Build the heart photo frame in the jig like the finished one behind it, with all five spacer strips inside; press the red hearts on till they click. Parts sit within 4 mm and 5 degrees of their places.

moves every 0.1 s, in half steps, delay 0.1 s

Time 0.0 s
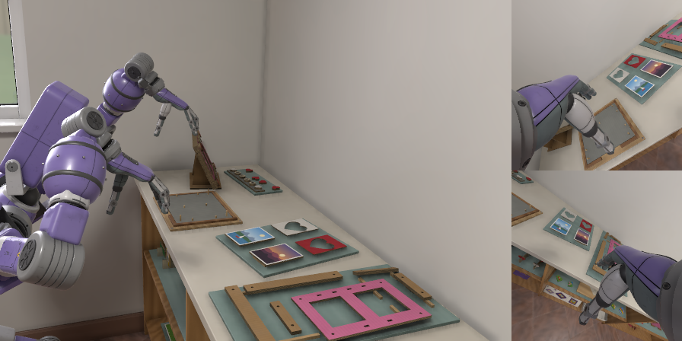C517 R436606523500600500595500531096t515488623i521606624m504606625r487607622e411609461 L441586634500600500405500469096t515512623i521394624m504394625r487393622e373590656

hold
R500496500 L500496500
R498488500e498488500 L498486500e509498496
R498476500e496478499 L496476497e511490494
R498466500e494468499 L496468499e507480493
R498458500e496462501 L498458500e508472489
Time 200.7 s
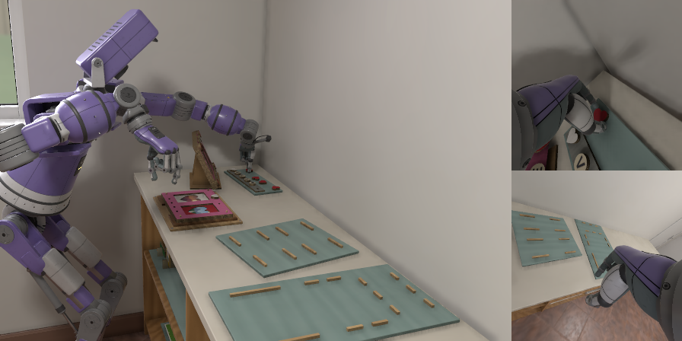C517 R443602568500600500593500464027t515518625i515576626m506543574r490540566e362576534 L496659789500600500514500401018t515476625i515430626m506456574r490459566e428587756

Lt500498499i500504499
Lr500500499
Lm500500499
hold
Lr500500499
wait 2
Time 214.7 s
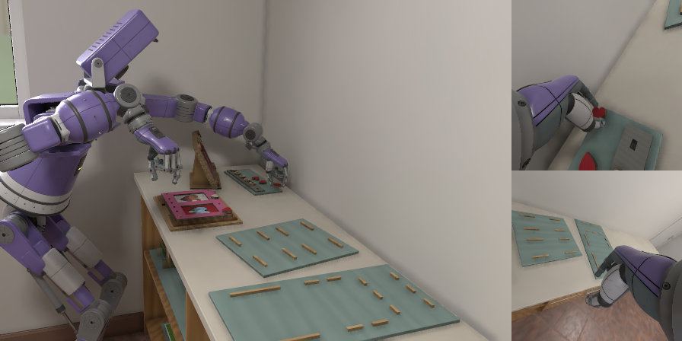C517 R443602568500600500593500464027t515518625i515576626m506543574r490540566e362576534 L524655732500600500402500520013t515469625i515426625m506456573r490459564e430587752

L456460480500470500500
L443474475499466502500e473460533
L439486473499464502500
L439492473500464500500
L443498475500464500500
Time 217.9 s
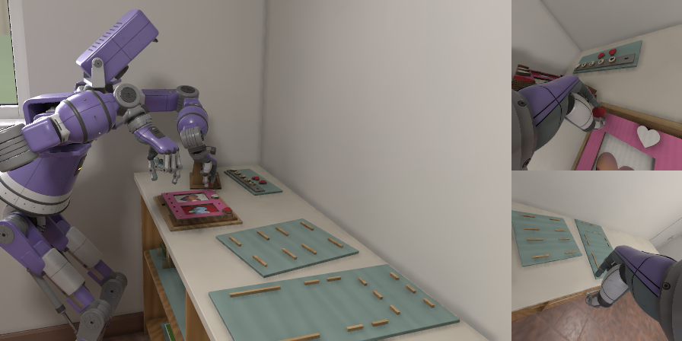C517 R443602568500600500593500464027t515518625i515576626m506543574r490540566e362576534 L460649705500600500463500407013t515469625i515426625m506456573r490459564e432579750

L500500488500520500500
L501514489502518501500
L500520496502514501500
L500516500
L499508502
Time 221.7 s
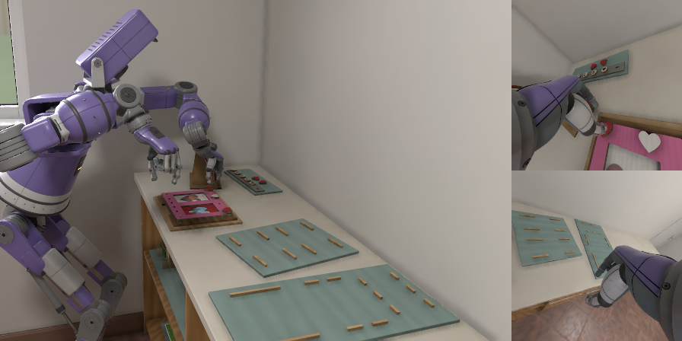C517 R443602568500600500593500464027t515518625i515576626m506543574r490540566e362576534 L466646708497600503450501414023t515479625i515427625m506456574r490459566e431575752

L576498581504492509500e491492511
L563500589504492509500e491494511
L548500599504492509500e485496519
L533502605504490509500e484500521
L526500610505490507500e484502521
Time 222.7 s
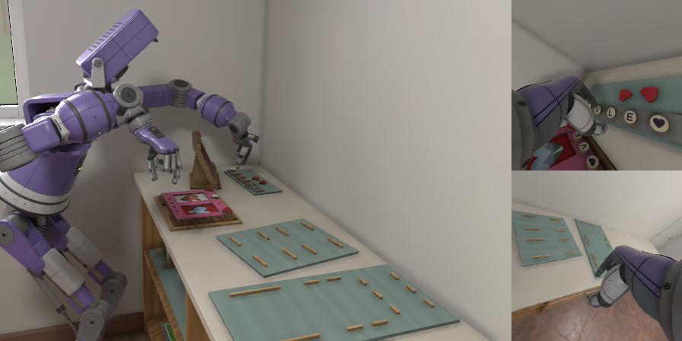C517 R443602568500600500593500464027t515518625i515576626m506543574r490540566e362576534 L488645761477597508465500406023t515479625i515427625m506456574r490459566e423575761

L473500579503494506500
L472500567502494505500
L477500549503496504500
L483500534
L491500520502498501500
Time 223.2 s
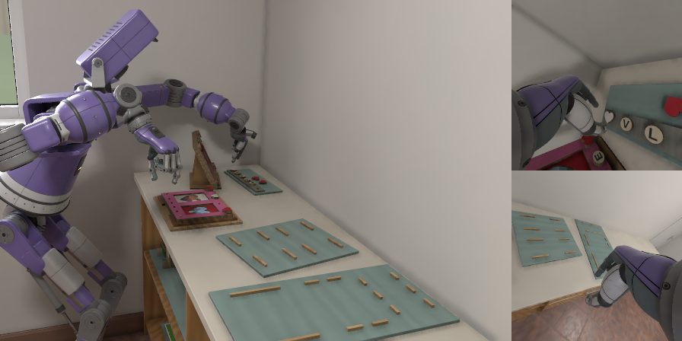C517 R443602568500600500593500464027t515518625i515576626m506543574r490540566e362576534 L482645781471595509470500405023t515479625i515427625m506456574r490459566e417576768

L497498510
L499500502
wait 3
L500500500
hold
hold
L500520500
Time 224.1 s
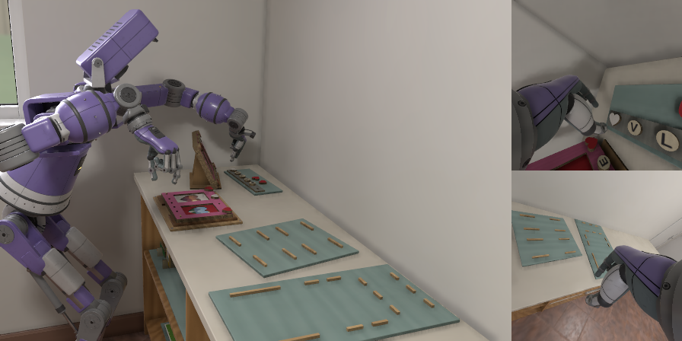C517 R443602568500600500593500464027t515518625i515576626m506543574r490540566e362576534 L480645784471595509471500404023t515479625i515427625m506456574r490459566e416576769

L502540501499498502500
L502548501499496502500e517516486
L502544501e513514489
L500534500e508514493
L498528499e505512496
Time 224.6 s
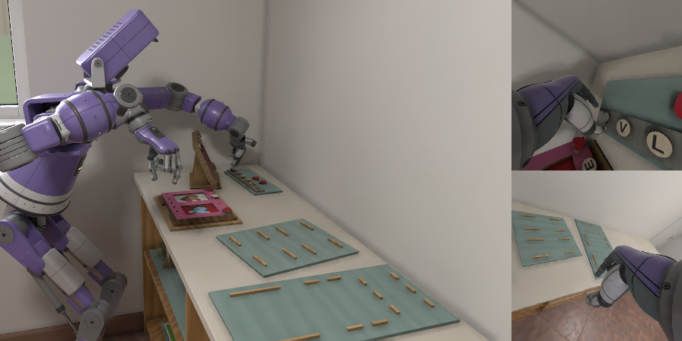C517 R443602568500600500593500464027t515518625i515576626m506543574r490540566e362576534 L480655784470595508473500404023t515479625i515427625m506456574r490459566e418580766

L500514500
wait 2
Lt502497500i500502500
Lt501495500i499504500
Li499504500
Lt501494500i500505500
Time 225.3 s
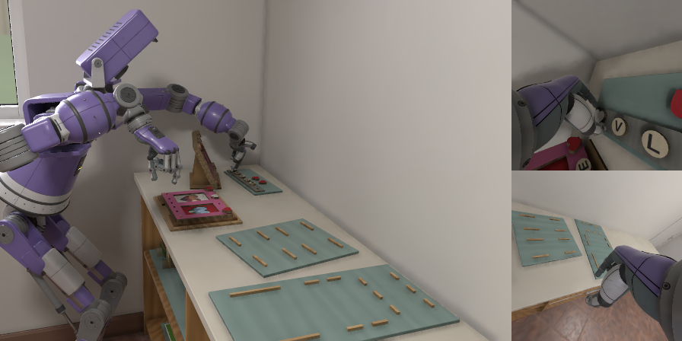C517 R443602568500600500593500464027t515518625i515576626m506543574r490540566e362576534 L481657784470595508473499404021t514479625i515428625m506456574r490459566e419581766

Lt501493500i500505500
Li500506500
Lt502493500i501506500
Lt502498499i501508499
Li501509499
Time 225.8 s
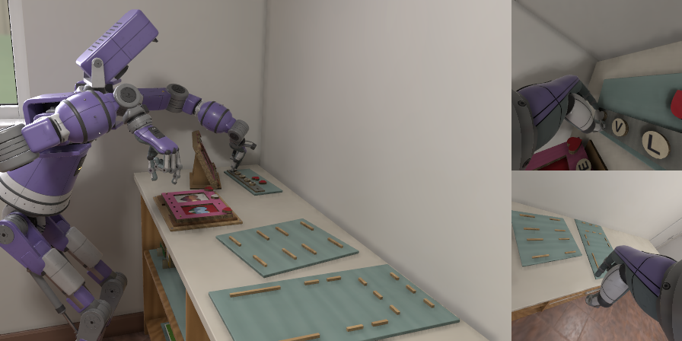C517 R443602568500600500593500464027t515518625i515576626m506543574r490540566e362576534 L481657784470595508473500404015t513474625i515432626m506456574r490459566e419581766

hold
L498506499i501509499
Lt501499500i501510499
Li501510499
Li501512499
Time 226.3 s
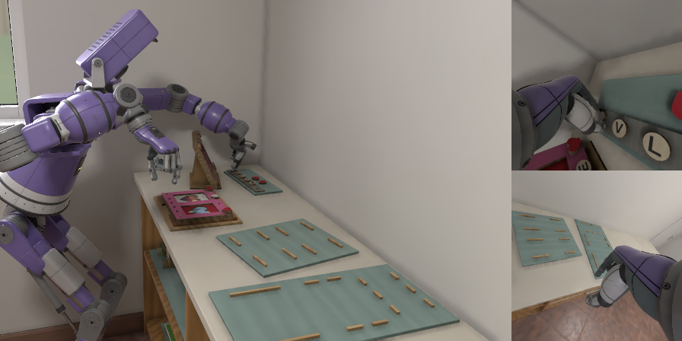C517 R443602568500600500593500464027t515518625i515576626m506543574r490540566e362576534 L481657784471595509473501404015t514475625i515434627m506456574r490459566e419581766

hold
Lt501495499i502511497m500500499r500500499
Li502510497m500500498r500500498
Lt501493499i502512497m500500497
Lr500500498
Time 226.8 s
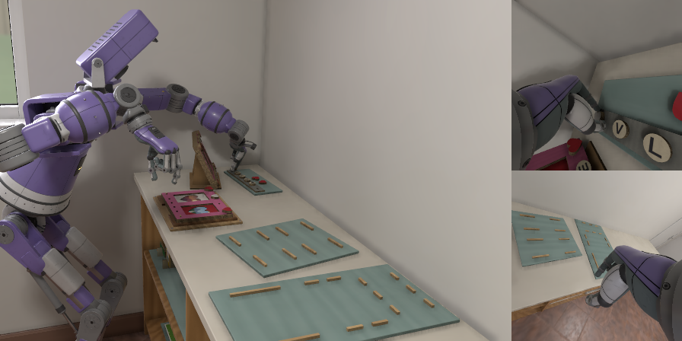C517 R443602568500600500593500464027t515518625i515576626m506543574r490540566e362576534 L481657784471595509473501404013t515474624i515437627m506456573r490459565e419581766

hold
hold
hold
L496486500
L496464495
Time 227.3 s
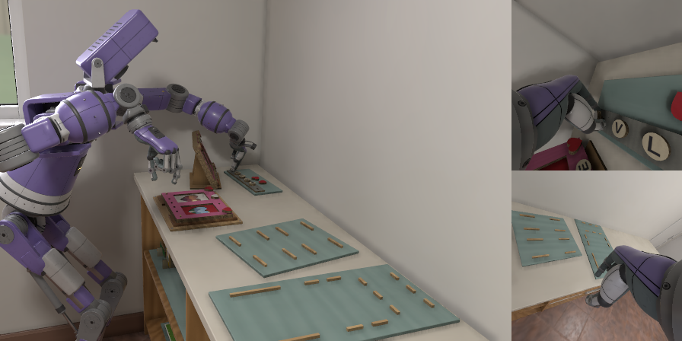C517 R443602568500600500593500464027t515518625i515576626m506543574r490540566e362576534 L481657784471595509473501404009t516472624i515441627m506456571r490459563e419581766

L498444478
L497440455
L497450430500502500500
L497462407e515474485
L495472397500502500500
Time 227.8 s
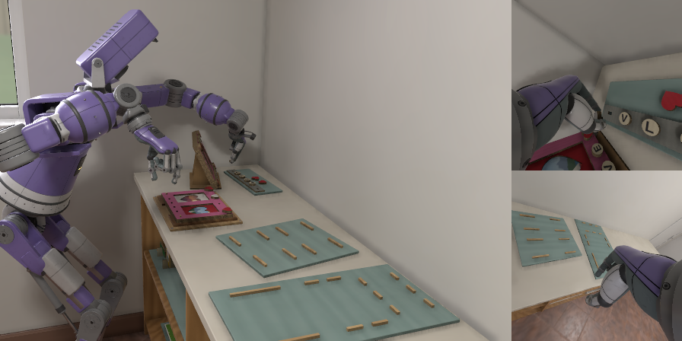C517 R443601568500600500593500464027t515518625i515576626m506543574r490540566e362576534 L480644775471595509472500404009t515473625i516442627m506456571r490459563e417576767

L496476395
L496480400499502502500
L496482395e535490462
L496486395500502500500e539486453
L496488395500502500500e542478445
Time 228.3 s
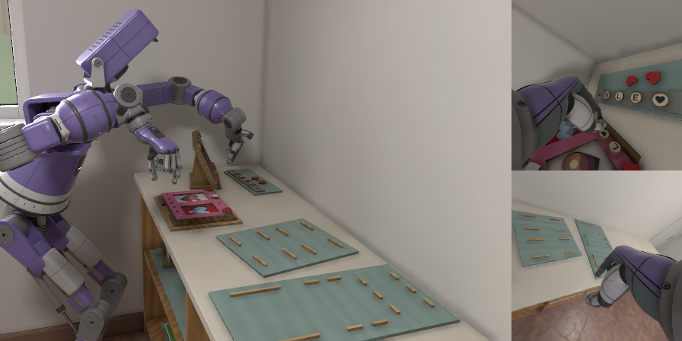C517 R443602568500600500593500464027t515518625i515576626m506543574r490540566e362576534 L478638747471595509470500405009t515473625i516442627m506456571r490459563e425572760

L494494394499502502500e539476442
Re502500501 L494500394499502502500e539476433
L494506394500502500500e537484429
L495510397500502500500e535492424
L496514400500502500500e531490419
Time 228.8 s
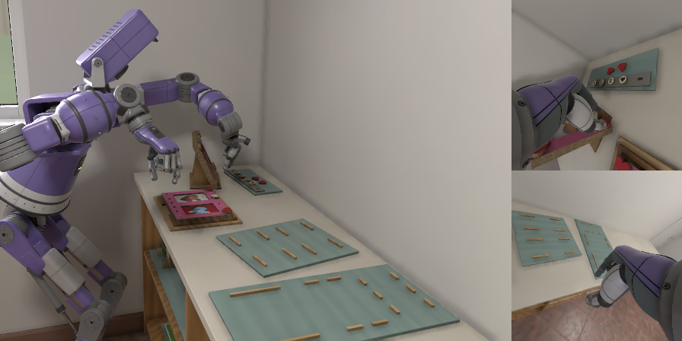C517 R443602568500600500593500464027t515518625i515576626m506543574r490540566e362576534 L477637718472595511468501405009t515473625i516442627m506456571r490459563e436566742

L497516398500504500500e529502418
L496520395e524516419
L496522400497502501500e520512415
L498518405e513500409
L495518413500502500500
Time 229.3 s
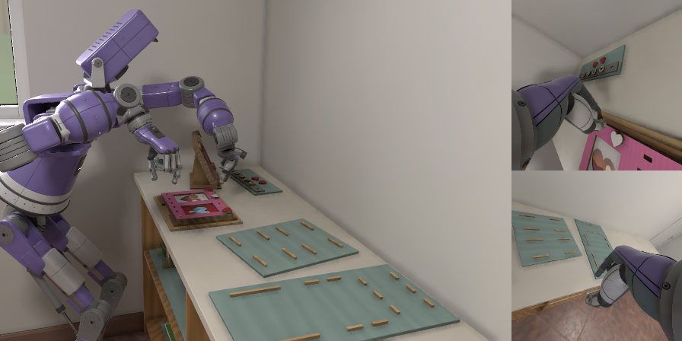C517 R443601568500600500593500464027t515518625i515576626m506543574r490540566e362576534 L475642690471595511466501406009t515473625i516442627m506456571r490459563e443567719

L495518426
L497522439
L499528465498502499500
L501528487
L500520496
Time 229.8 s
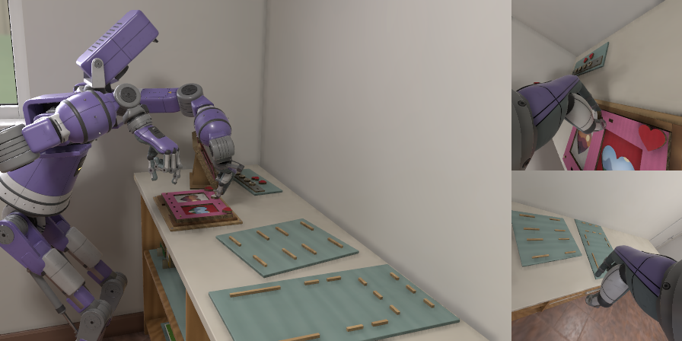C517 R443602568500600500593500464027t515518625i515576626m506543574r490540566e362577534 L474647672472595512464501407009t515473625i516442627m506456571r490459563e444572702

L500510500
hold
hold
L500500500
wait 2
L501500498504506502500
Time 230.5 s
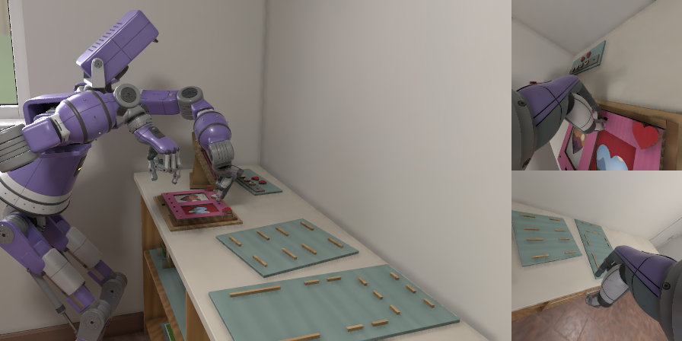C517 R443602568500600500593500464027t515518625i515576626m506543574r490540566e362577534 L474650671472595511464500407009t515473625i516442627m506456571r490459563e444574701

L501502498507512504500
L502504496510516508500
L503504495511520509500
L503504495511524509500e498516487
L502504496512524507500e500522488
